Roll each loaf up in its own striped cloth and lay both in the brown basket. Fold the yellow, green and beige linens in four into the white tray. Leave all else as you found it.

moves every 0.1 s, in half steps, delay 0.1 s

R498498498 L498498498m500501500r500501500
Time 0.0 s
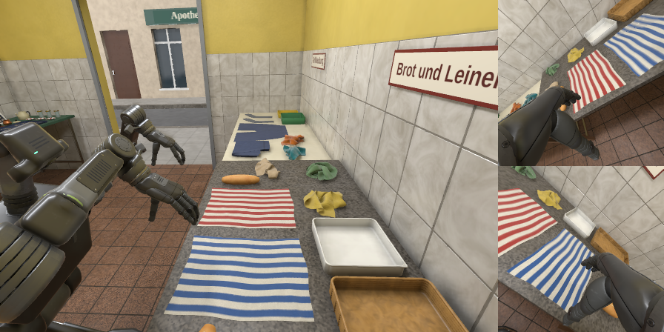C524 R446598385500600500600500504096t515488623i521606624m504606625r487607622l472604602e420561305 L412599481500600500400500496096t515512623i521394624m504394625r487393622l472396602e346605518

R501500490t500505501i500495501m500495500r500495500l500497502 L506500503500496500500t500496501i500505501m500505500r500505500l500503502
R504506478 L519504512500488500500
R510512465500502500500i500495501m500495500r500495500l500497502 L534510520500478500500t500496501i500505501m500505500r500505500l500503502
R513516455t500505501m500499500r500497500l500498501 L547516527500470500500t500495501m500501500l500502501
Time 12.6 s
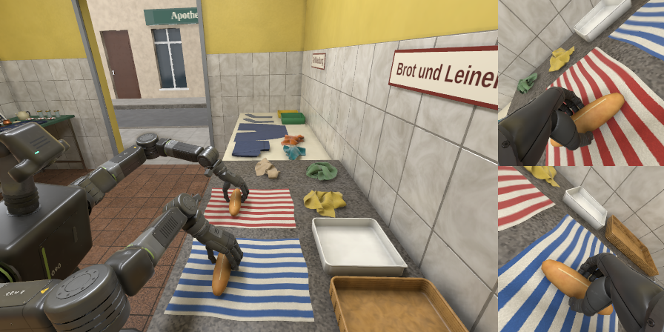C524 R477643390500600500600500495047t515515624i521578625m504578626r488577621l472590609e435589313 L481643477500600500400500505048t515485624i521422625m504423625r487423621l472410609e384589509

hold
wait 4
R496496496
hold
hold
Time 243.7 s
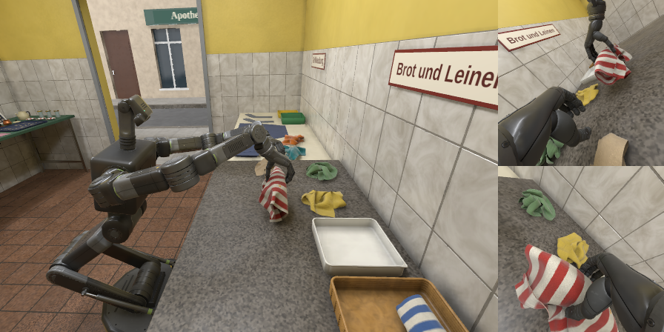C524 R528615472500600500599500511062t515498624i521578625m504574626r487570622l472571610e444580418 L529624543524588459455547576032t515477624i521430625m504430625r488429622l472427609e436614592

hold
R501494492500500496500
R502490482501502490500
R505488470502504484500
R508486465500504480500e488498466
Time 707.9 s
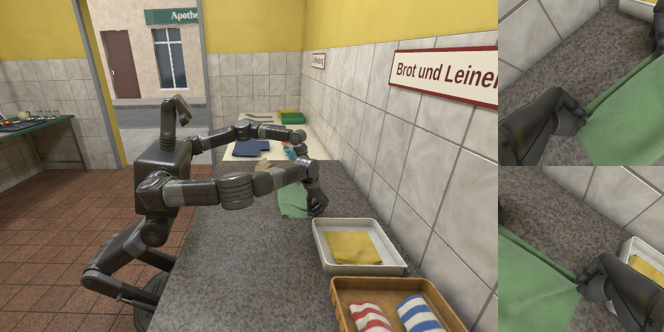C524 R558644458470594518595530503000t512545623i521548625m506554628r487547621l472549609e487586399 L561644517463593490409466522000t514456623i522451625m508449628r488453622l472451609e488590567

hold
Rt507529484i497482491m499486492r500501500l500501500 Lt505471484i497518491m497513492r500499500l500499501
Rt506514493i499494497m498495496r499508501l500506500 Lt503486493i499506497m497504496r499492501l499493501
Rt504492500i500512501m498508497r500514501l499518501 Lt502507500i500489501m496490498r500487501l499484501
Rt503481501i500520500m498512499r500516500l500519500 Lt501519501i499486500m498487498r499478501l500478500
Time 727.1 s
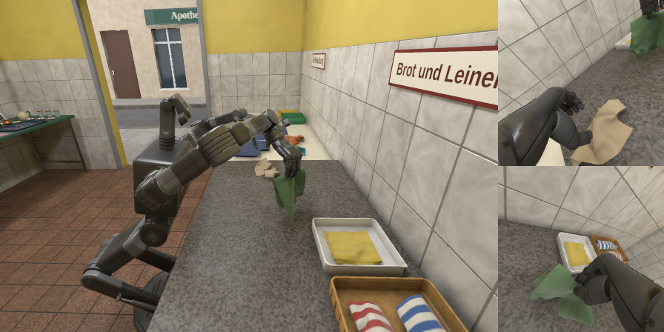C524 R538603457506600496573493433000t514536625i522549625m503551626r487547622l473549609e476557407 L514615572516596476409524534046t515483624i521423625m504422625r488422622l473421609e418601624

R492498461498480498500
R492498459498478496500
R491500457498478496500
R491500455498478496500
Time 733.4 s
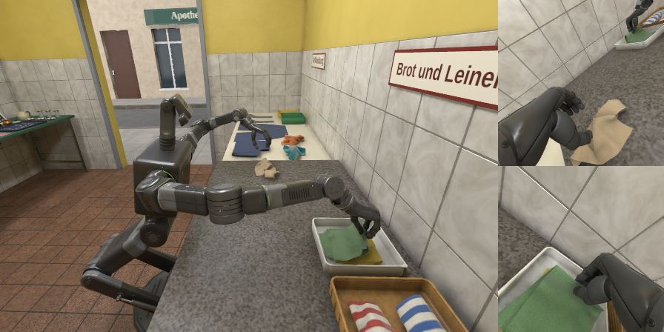C524 R591632409519598500598481497000t514537625i522549625m503552626r487547622l473549609e482589387 L514615572516596476409523534046t515483624i521423625m504422625r488422622l473421609e418601624

R516496498
R521496496
R523496496
R520496498
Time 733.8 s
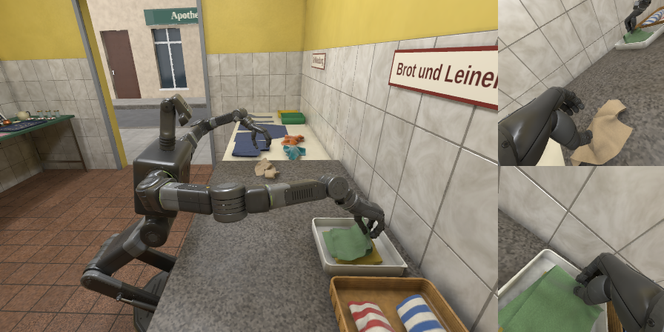C524 R595631408519598500598481497000t514537625i522549625m503552626r487547622l473549609e485590392 L514615572516596476409523534046t515483624i521423625m504422625r488422622l473421609e418601624

R514496500500500498500
R508498497
hold
R500496498
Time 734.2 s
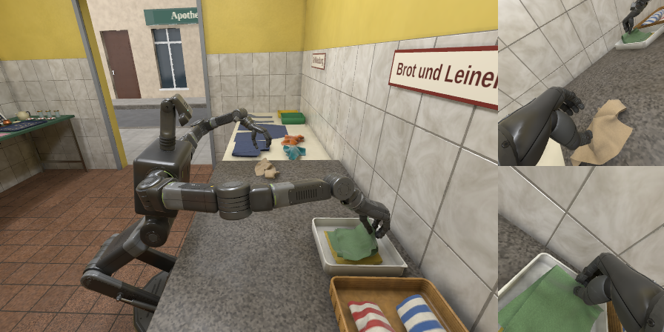C524 R598631408519598500598481497000t514537625i522549625m503552626r487547622l473549609e487592396 L514615572516596476409523534046t515483624i521423625m504422625r488422622l473421609e418601624

hold
R498498500
hold
hold
hold
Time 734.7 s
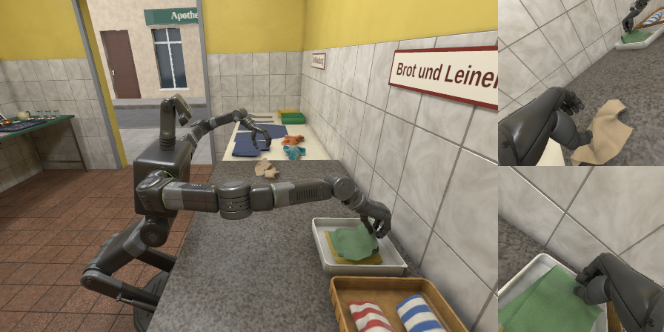C524 R598631408519598500598481497000t514537625i522549625m503552626r487547622l473549609e488592396 L514615572516596476409523534046t515483624i521423625m504422625r488422622l473421609e418601624

R498484498498500498500
R500468498498500496500
R500452500501500492500
R502444500501500492500
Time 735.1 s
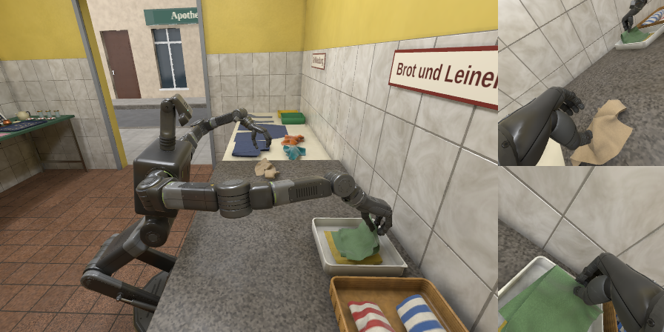C524 R599626408522598499597478497000t514537625i522549625m503552626r487547622l473549609e487590396 L514615572516596476409523534046t515483624i521423625m504422625r488422622l473421609e418601624

R506440499499500490500
R508440501499500490500
R510442499500500486500
R512440499500500484500
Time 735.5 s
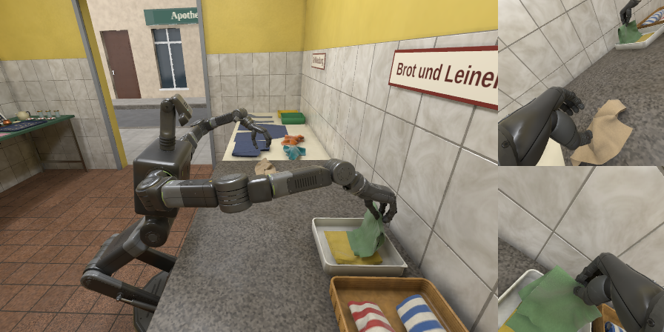C524 R601613409530595499595470497000t514537625i522549625m503552626r487547622l473549609e487586397 L514615572516596476409523534046t515483624i521423625m504422625r488422622l473421609e418601624

R514444498500500482500
R518444500500500482500i497480490
R518450498500500484500
R518456500500500486500
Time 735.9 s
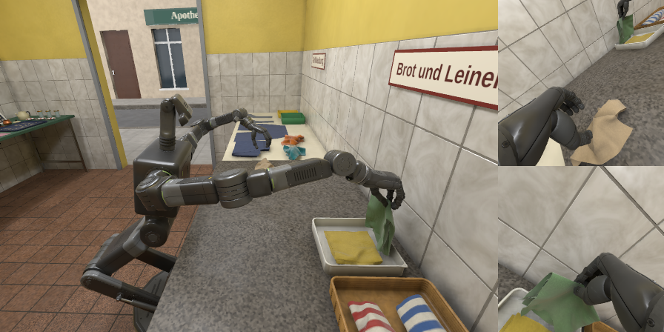C524 R606602409541591499591459497000t514537625i521549625m503552626r487547622l473549609e487583400 L514615572516596476409523534046t515483624i521423625m504422625r488422622l473421609e418601624

R514466498499502488500
R510476499499500492500
R504486498500500496500
hold
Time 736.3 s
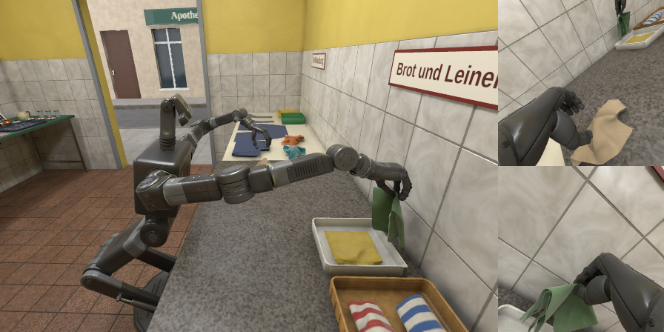C524 R609597409547588498588453497000t514537625i521549625m503552626r487547622l473549609e489583403 L514615572516596476409523534046t515483624i521423625m504422625r488422622l473421609e418601624

hold
hold
hold
hold
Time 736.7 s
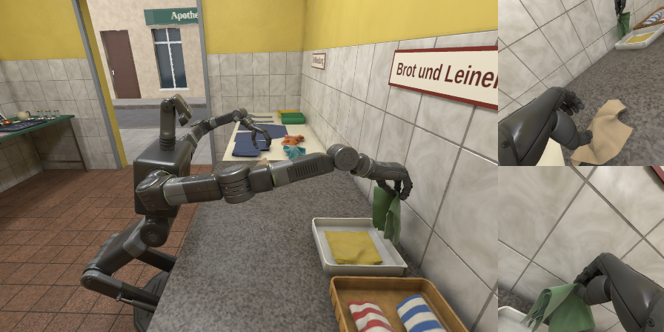C524 R609597409547588498588453497000t514537625i521549625m503552626r487547622l473549609e489583403 L514615572516596476409523534046t515483624i521423625m504422625r488422622l473421609e418601624

hold
hold
hold
hold
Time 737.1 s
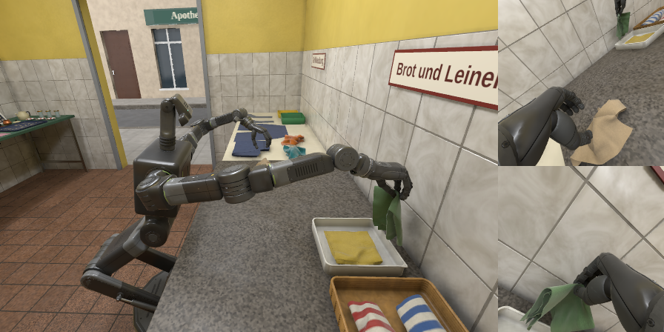C524 R609597409547588498588453497000t514537625i521549625m503552626r487547622l473549609e489583403 L514615572516596476409523534046t515483624i521423625m504422625r488422622l473421609e418601624

hold
hold
hold
hold
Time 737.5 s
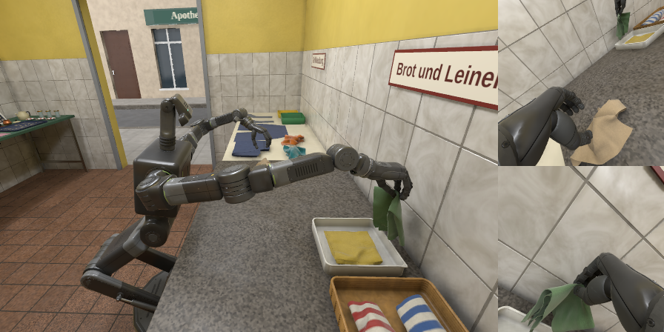C524 R609597409547588498588453497000t514537625i521549625m503552626r487547622l473549609e489583403 L514615572516596476409523534046t515483624i521423625m504422625r488422622l473421609e418601624

hold
hold
hold
hold
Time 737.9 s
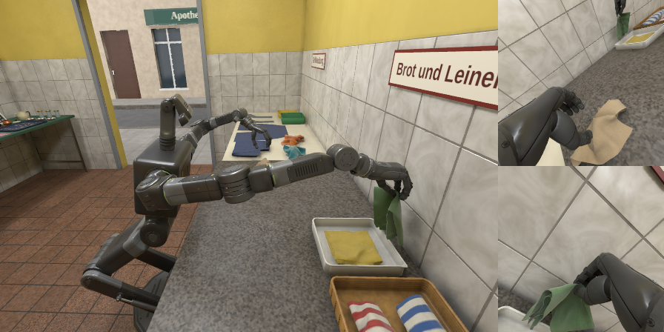C524 R609597409547588498588453497000t514537625i521549625m503552626r487547622l473549609e489583403 L514615572516596476409523534046t515483624i521423625m504422625r488422622l473421609e418601624

hold
hold
hold
hold
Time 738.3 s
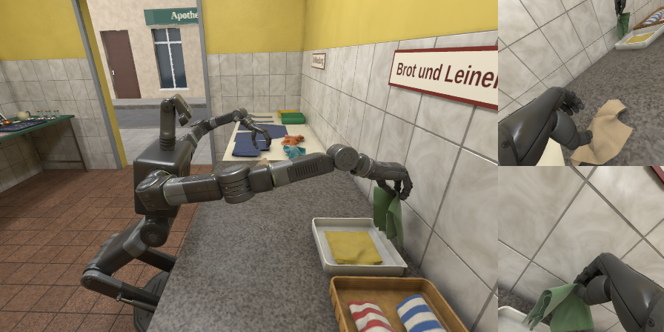C524 R609597409547588498588453497000t514537625i521549625m503552626r487547622l473549609e489583403 L514615572516596476409523534046t515483624i521423625m504422625r488422622l473421609e418601624

hold
hold
R502498498500502498500
R508498497498506496500
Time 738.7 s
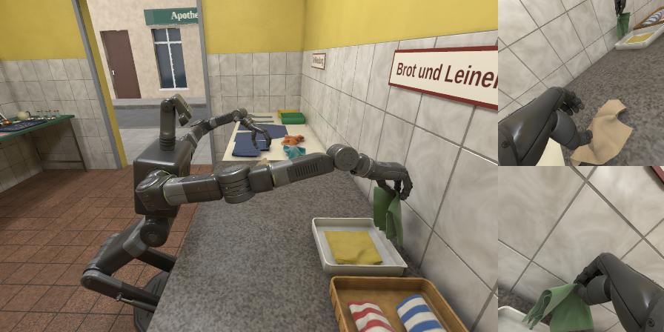C524 R609597408547588498588453496000t514537625i521549625m503552626r487547622l473549609e489583404 L514615572516596476409523534046t515483624i521423625m504422625r488422622l473421609e418601624

R514500498499508494500
R519500496499510494500
R517500496499512494500
R512500497499512494500
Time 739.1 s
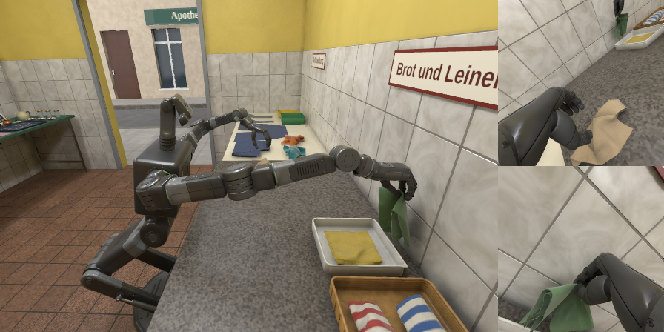C524 R614597408550586494586449491000t514537625i521549625m503552626r487547622l473549609e492585412 L514615572516596476409523534046t515483624i521423625m504422625r488422622l473421609e418601624

R510498497499512492500
R508498497499512492500
R504500496499512494500
R502500498499512494500
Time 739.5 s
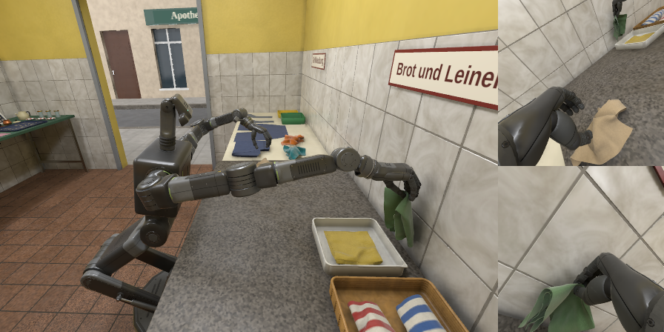C524 R616597407554583488582445484000t514537625i521549625m503552626r487547622l473549609e493586417 L514615572516596476409523534046t515483624i521423625m504422625r488422622l473421609e418601624

R500500498499512492500
R498504498499512492500
R494514497499510494500
R492526501499506494500
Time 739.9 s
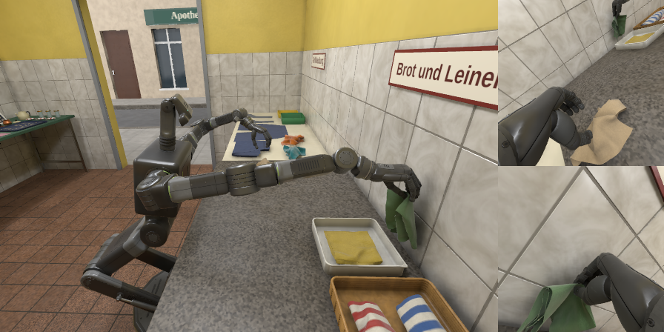C524 R617599407557580483577441478000t514537625i521549625m503552626r487547622l473549609e492585414 L514615572516596476409524534046t515483624i521423625m504422625r488422622l473421609e418601624

R488534499498504496500
R484536500500504496500
R474530499
R466520498502498498500
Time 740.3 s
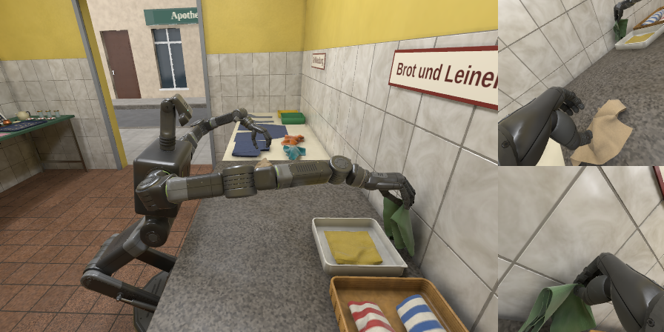C524 R614606408559579481575438476000t514537625i521549625m503552626r487547622l473549609e489583406 L514615572516596476409523534046t515483624i521423625m504422625r488422622l473421609e418601624

R462514498500496500500
R462510500
R462510500502498500500
R462510500502496500500
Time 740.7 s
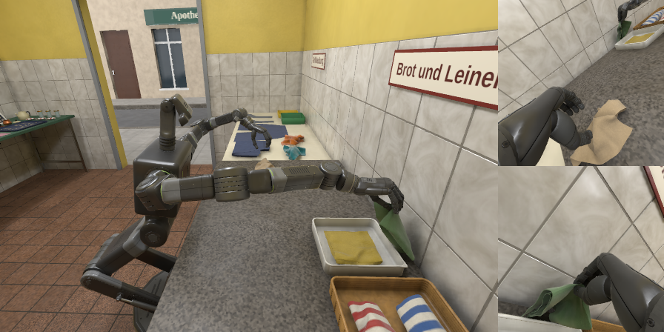C524 R606609408560578482575438478000t514537625i521549625m503552626r487547622l473549609e484580396 L514615572516596476409524534046t515483624i521423625m504422625r488422622l473421609e418601624

R462512498500494502500
R462514498500494502500
R464518498502492504500
R466518498502490504500
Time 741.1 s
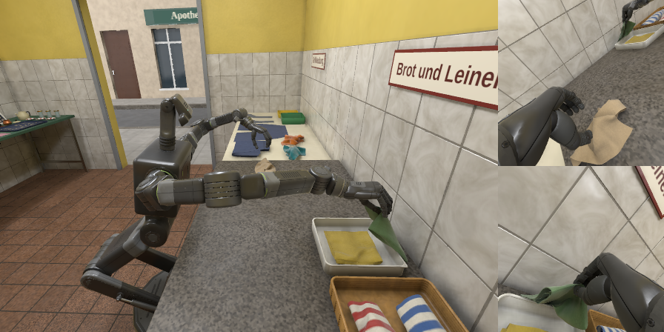C524 R599613408559579485577439481000t514537625i521549625m503552626r487547622l473549609e479580387 L514615572516596476409523534046t515483624i521423625m504422625r488422622l473421609e418601624

R468516498502490504500
R472516499502492502500
R478512500500494502500
R484508500500496502500
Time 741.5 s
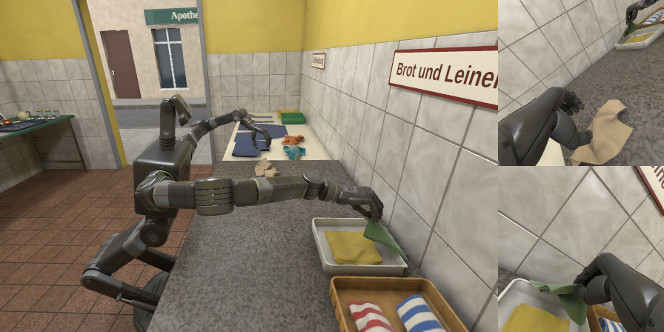C524 R593616408558580489579441486000t514537625i521549625m503552626r487547622l473549609e475580382 L514615572516596476409523534046t515483624i521423625m504422625r488422622l473421609e418601624

hold
hold
hold
hold
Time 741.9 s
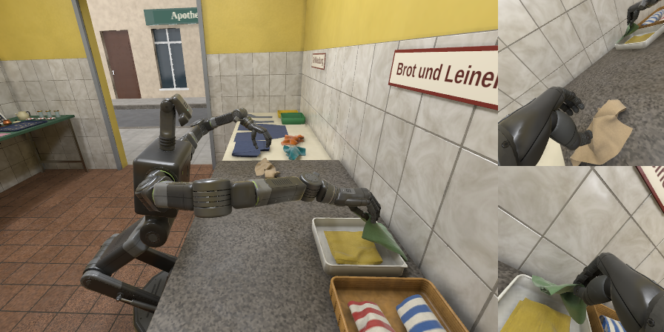C524 R592617408558581489580441486000t514537625i521549625m503552626r487547622l473549609e475580381 L514615572516596476409523534046t515483624i521423625m504422625r488422622l473421609e418601624

hold
hold
hold
R492502499500498502500
R486510498502496504500
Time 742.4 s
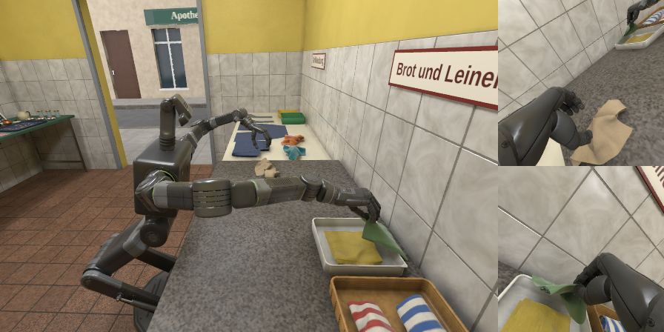C524 R592617408557581490580442487000t514537625i521549625m503552626r487547622l473549609e474580381 L514615572516596476409523534046t515483624i521423625m504422625r488422622l473421609e418601624

R480516498502496504500
R478520500501496506500
R476522499501494508500
R474520499503494510500e486512480
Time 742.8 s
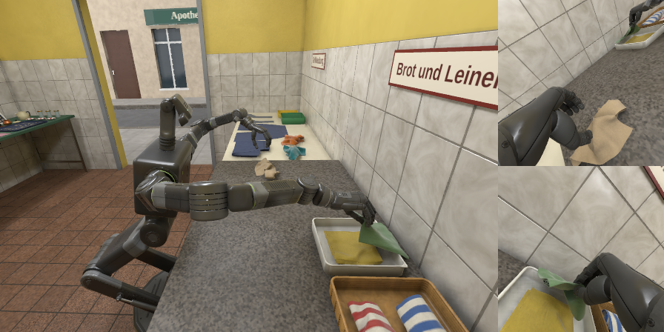C524 R588622408554584492583446489000t514537625i521549625m503552626r487547622l473549609e472581378 L514615572516596476409523534046t515483624i521423625m504422625r488422622l473421609e418601624

R474520499503494510500e488522479
R474520497501494510500
R474520499501494510500
R476512499501494510500
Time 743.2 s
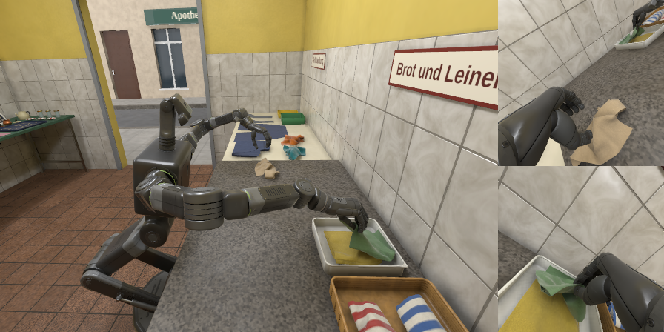C524 R582626408548588496587452492000t514537625i521549625m503552626r487547622l473549609e469584374 L514615572516596476409523534046t515483624i521423625m504422625r488422622l473421609e418601624

R476514499501494510500
R476514499501494510500
R478512500501496510500
R480510500501496508500
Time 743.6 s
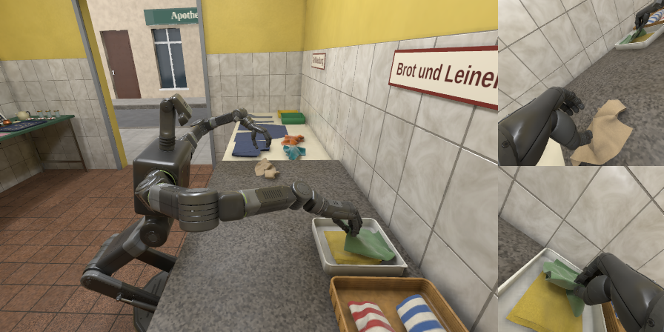C524 R577630408541591498591459495000t514537625i521549625m503552626r487547622l473549609e467583372 L514615572516596476409523534046t515483624i521423625m504422625r488422622l473421609e418601624

R484508498501496506500e495510491
R488504499501498506500e497516492
Re498508496
hold
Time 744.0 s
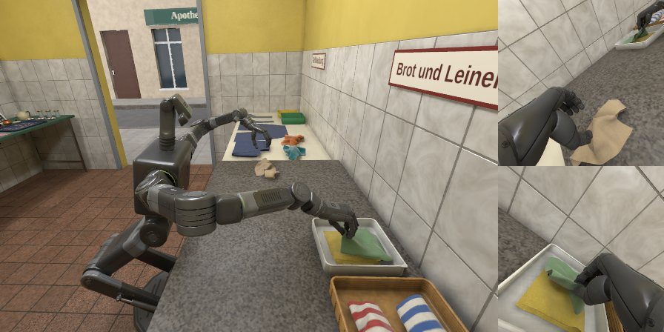C524 R575632408537593499593463497000t514537625i521549625m503552626r487547622l473549609e466585371 L514615572516596476409523534046t515483624i521423625m504422625r488422622l473421609e418601624

hold
hold
hold
hold
hold
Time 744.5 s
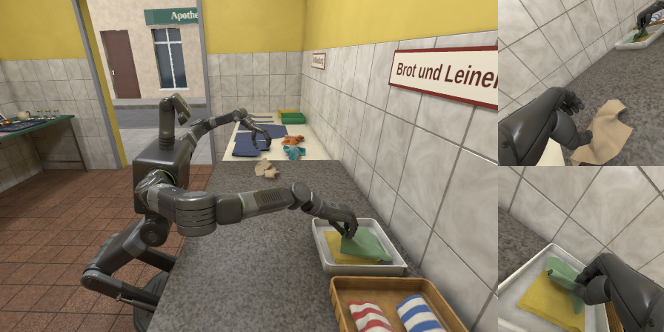C524 R575631408537593499593463497000t514537625i521549625m503552626r487547622l473549609e466585371 L514615572516596476409523534046t515483624i521423625m504422625r488422622l473421609e418600624

hold
R494500499500498502500
R492504499500498504500
R492506499499500506500
R490508501499500508500
R490508501501500510500
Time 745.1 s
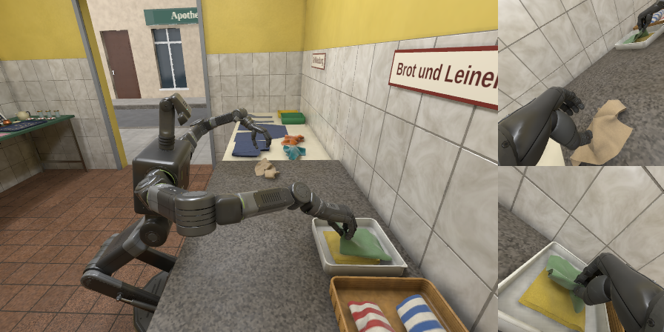C524 R574633408534594499594466497000t514537625i521549625m503552626r487547622l473549609e466584371 L514615572516596476409523534046t515483624i521423625m504422625r488422622l473421609e418600624

R490508501501500510500
R490506501501500510500
R490506501501500510500
R490506501499500510500
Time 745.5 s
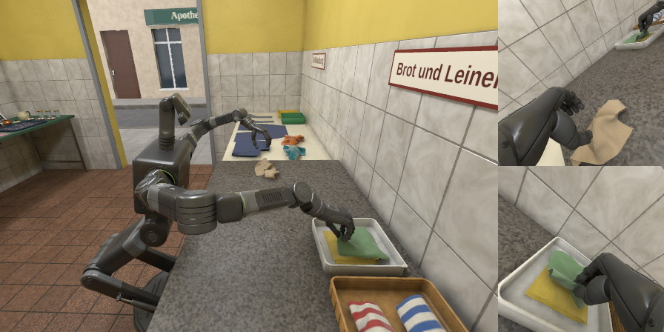C524 R572635409527596499596473497000t514537625i521549625m503552626r487547622l473549609e466584371 L514615572516596476409523534046t515483624i521423625m504422625r488422622l473421609e418600624

R490508501499500508500
R492508499501500508500
R492508499501500510500
R492506499501500510500
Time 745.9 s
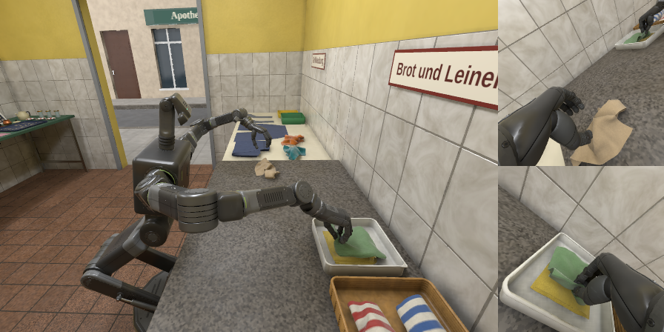C524 R570637409520598499598480497000t514537625i521549625m503552626r487547622l473549609e467583372 L514615572516596476409523534046t515483624i521423625m504422625r488422622l473421609e418600624

R492506501501500510500
R492506501501500510500
R492504501499500508500
R492504499499500508500
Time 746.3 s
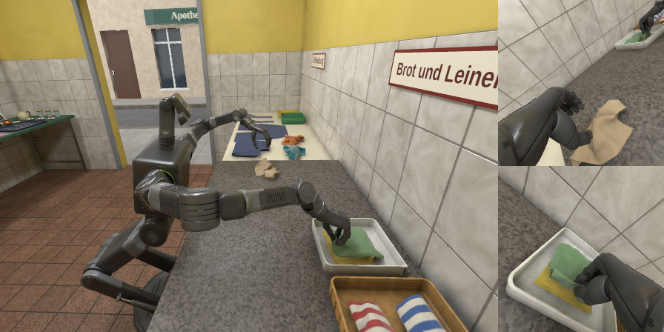C524 R568639409513599500599487497000t514537625i521549625m503552626r487547622l473549609e468583373 L514615572516596476409523534046t515483624i521423625m504422625r488422622l473421609e418600624

R492504499501500510500
R494506499501500510500
R494504499501500508500
R496502500
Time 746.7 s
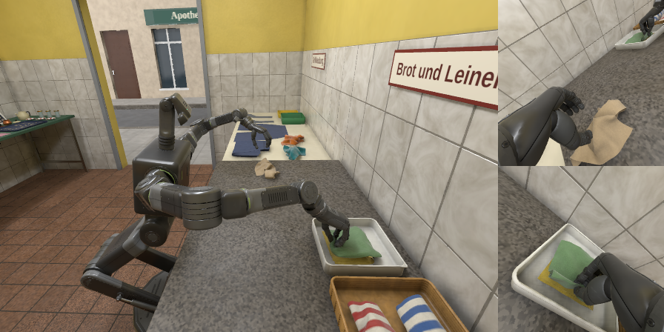C524 R567641409506600500600494497000t514537625i521550625m503552626r487547622l473549609e469583374 L514615572516596476409523534046t515483624i521423625m504422625r488422622l473421609e418600624

R496500500500500504500
R496500500
hold
hold
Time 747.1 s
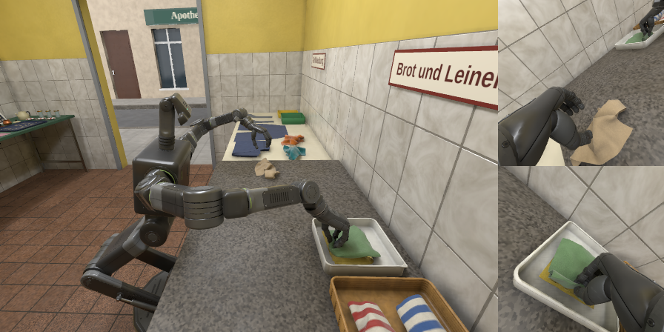C524 R566641409504600500600496497000t514537625i521550625m503552626r487547622l473549609e470583375 L514615572516596476409523534046t515483624i521423625m504422625r488422622l473421609e418600624

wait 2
Rt505532485i498483492m502491495r500502500l499502500
Rt503515494i499497498m502501498r500509501l499508501
Rt501497499i500512501m501510499r499515500l499514500
Rt501491500i500515501m501512500r500511500l500515500
Rt501488501i500517500m500512500r501508499
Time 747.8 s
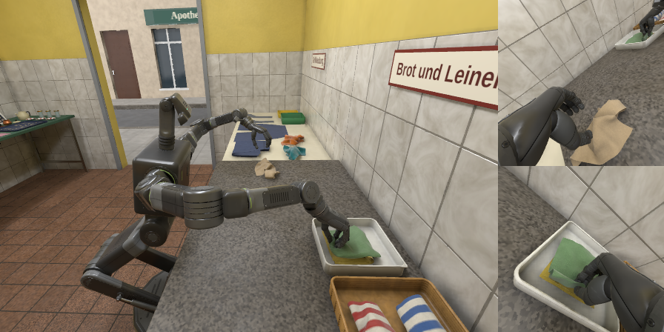C524 R566641409504600500600496497004t514538623i521556626m504558625r487558622l472559610e470583375 L514615572516596476409523534046t515483624i521423625m504422625r488422622l473421609e418600624

Rt500492501i500508499m500506500r501506500l501506499
Ri500501499m500501500
hold
Rl500501500
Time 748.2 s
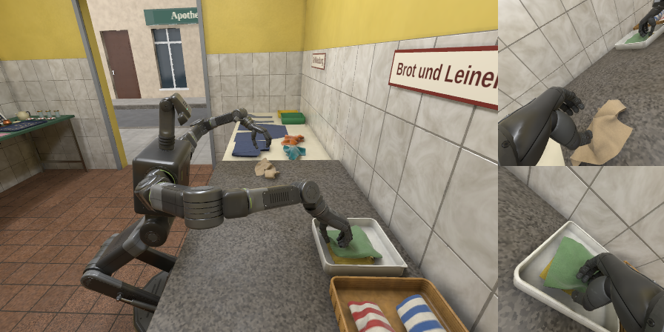C524 R566641409504600500600496497023t515528624i521566625m504566625r488565621l473567609e470583375 L514615572516596476409523534046t515483624i521423625m504422625r488422622l473421609e418600624

hold
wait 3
R496498500500500502500
R494496499502500504500
R492494499501500506500
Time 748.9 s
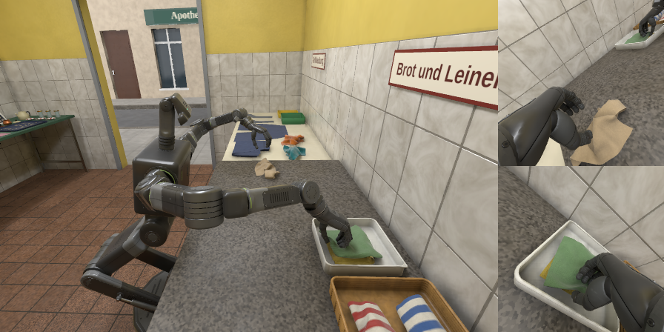C524 R566641409502600500600498497023t515528624i521565625m504566625r488566621l473568609e470583375 L514615572516596476409523534046t515483624i521423625m504422625r488422622l473421609e418600624

R492492497501500508500
R492490497501500510500
R490488499501500510500
R488486499499500510500
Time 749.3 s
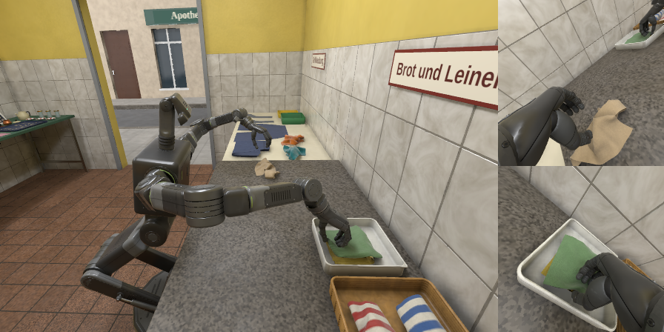C524 R564639409495600501600505497023t515528624i521565625m504566625r488566621l473568609e471582376 L514615572516596476409523534046t515483624i521423625m504422625r488422622l473421609e418600624

R488482499499500510500
R490478499501500510500
R490474499501500510500
R494472499
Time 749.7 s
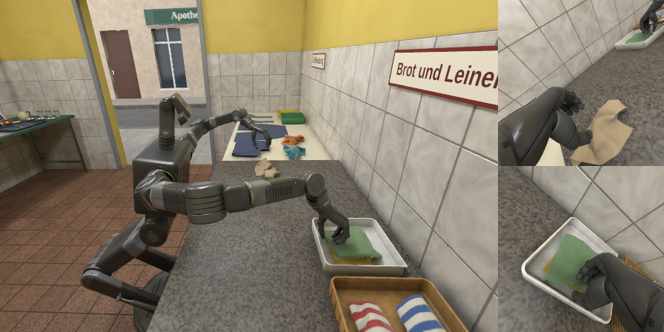C524 R562635409488599500599512497023t515528624i521565625m504566625r488566621l473568609e471581377 L514615572516596476409523534046t515483624i521423625m504422625r488422622l473421609e418600624

R498470502500500504500e501486510
R500468502e505484513
R504468502e505486513
R506470501
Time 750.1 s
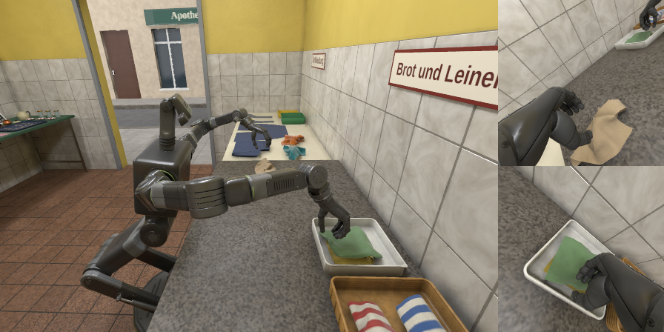C524 R562629410486599500599514497023t515528624i521565625m504566625r488566621l473568609e472577379 L514615572516596476409524534046t515483624i521423625m504422625r488422622l473421609e418601624

R506480501
R506482501
R504486500
R502492500
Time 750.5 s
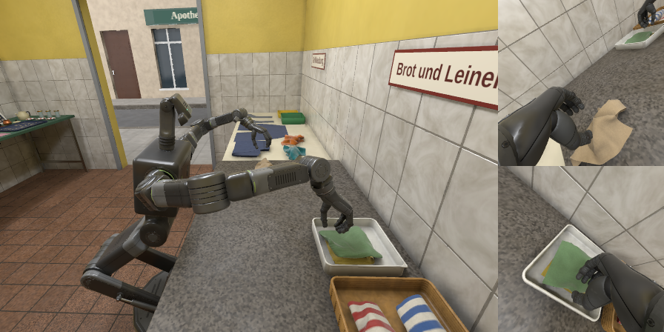C524 R564626410486599500599514497023t515528624i521565625m504566625r488566621l473568609e473577381 L514615572516596476409523534046t515483624i521423625m504422625r488422622l473421609e418601624

hold
hold
R498498498
R496494500t500498500i500503500m500503500r500503500l500503500 Lt500498500i500503500m500503500r500503500l500503500
R487478507500498496500t500494500i500507500m500507500r500507500l500507500 L498498504498502498500t500496500i500505500m500505500r500505500l500504500
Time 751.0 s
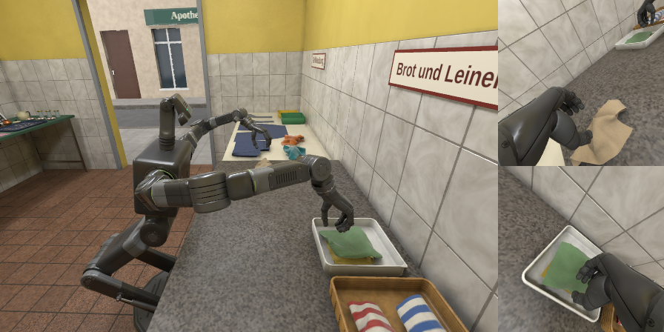C524 R564625410486599500599514497023t515527624i521566625m504566625r488566622l473569609e473576381 L514615572516596476409523534045t515483624i521423625m504423625r488423622l473421609e418601624

R478460518501496490500 L497498508498506496500l500504500
R466438533502494486500 L496498514500508496500t500492499i500504499m500501499
R457428546500492484500 L498498518500508496500t500500501i500501500m500501500
R449446561502490482500 L498500518501508494500t500495500i500504500m500502500
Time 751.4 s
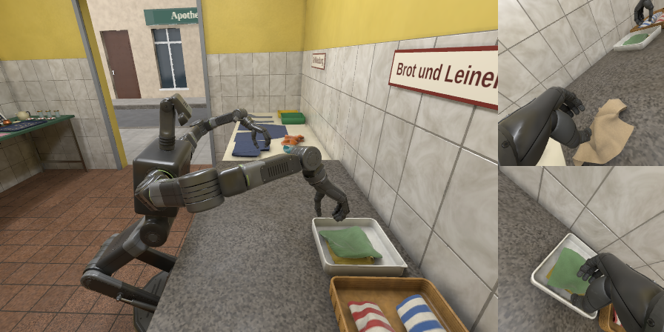C524 R558614417495600500600505501035t515522624i521572625m504572625r488572622l473575609e467572378 L514615575517595475411526538034t515477624i521429625m504427625r488427622l473425609e417602625

R446472575502488484500e470482485 L498500518501508494500t501487498i500508499m500505500
R449488581502486486500e481484494 L498500518501508494500t500501500i500499500m500500501
R452494587503484488500e490486501 L498500518501508494500
R452500589503484490500e497486508 L498502516501508494500m500498500
